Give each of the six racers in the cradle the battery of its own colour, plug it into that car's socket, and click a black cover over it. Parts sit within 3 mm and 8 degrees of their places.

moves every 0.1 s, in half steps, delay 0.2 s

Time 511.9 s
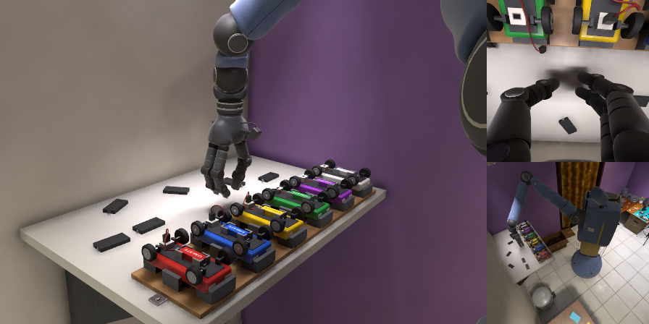C519 R494595486500600500439500421030t500473676i515526678m485525678e571432453

R513500506495510494500t500505500i500494500m500495500
R521504513490520491500
R526510518488526486500t500505500m500495500e471528518
R529512521486528483500t500505500i500495500m500495500e463532520
R529512521487530481500t500502499i500497499m500498499
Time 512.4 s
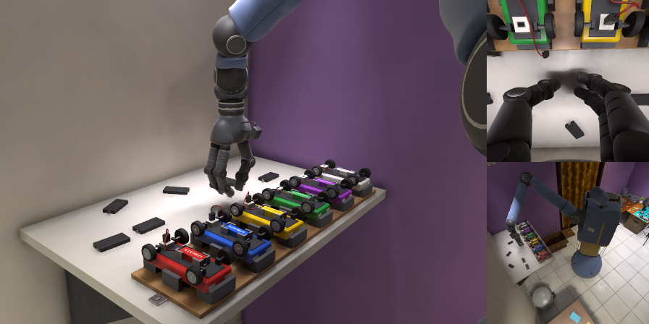C519 R499597489507599492428500431019t500478676i515520678m485520678e569435455

R531512522487530479500t500502500i500497500m500497500
R532510520489530480500t500502499i500498499m500498499
R533512516491528481500t500501500i500499500m500499500
R531516501493518488500t500502500i500498500m500499500
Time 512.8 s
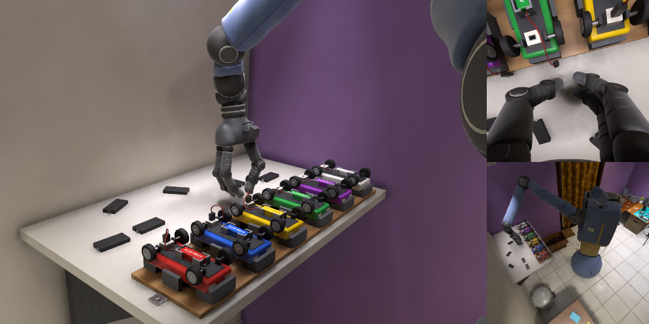C519 R504599493517597481416504446014t500481676i515517678m485518678e562441459

R529516488498506493500t500500501i500500501
R526510483t500501500i500498500m500499500
R522504484500500500500t500499500i500501500m500500501
R514500490
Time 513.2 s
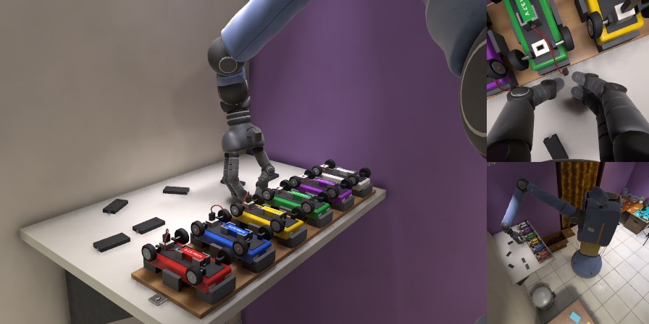C519 R511603492521595477412509453012t500482676i515516678m485517678e562444460

R506498495500500500500
hold
R501498498
hold
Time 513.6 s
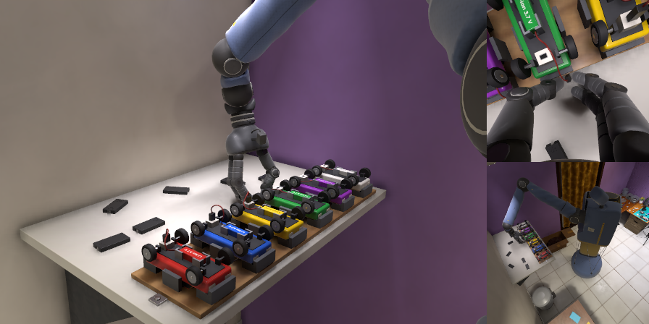C519 R512603491521595477412508453013t500481676i515517678m485517679e563444460

R502496499494500506500
R504496499488500511500m500500499
R506498500485502514500
R504498499488502513500
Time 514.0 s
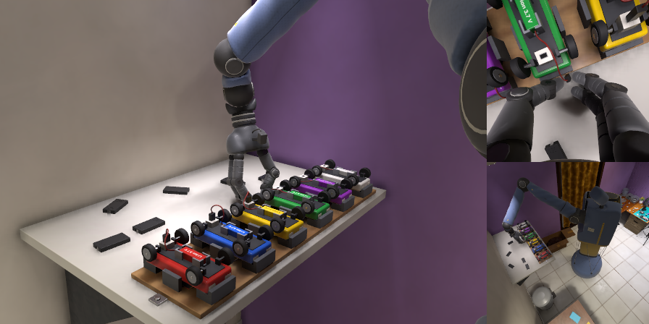C519 R512603491517594472412501453013t500481676i515517678m485517678e566445461

R502498499493502508500t500500501
R502496499497500503500
hold
hold
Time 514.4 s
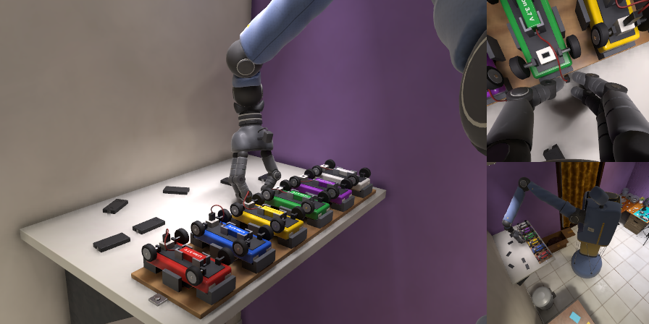C519 R512603491512594467412494453013t500482677i515517678m485517678e570446462

hold
hold
R502498499
hold
Rt500499500
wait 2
R503498497t500505500i500495500m500496500
R501498496
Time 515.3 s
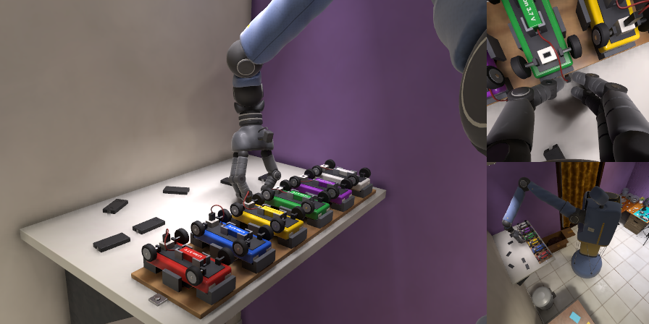C519 R512604491512594467412495454012t500482676i515517678m485517678e570446462

Ri500495500
Rt500505500i500495500m500496500
Rt500505500i500495500m500496500
Ri500495500m500496500
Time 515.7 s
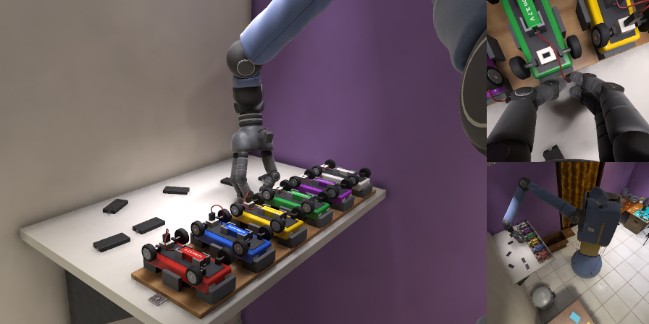C519 R512604491512594467412495454003t500487677i515512678m485513678e570446462

Rt500499499i500500499m500496500
Rt500504498i500495498m500499499
Rt500511495i500490496m500494497
Rt500518492i500485494m500490495
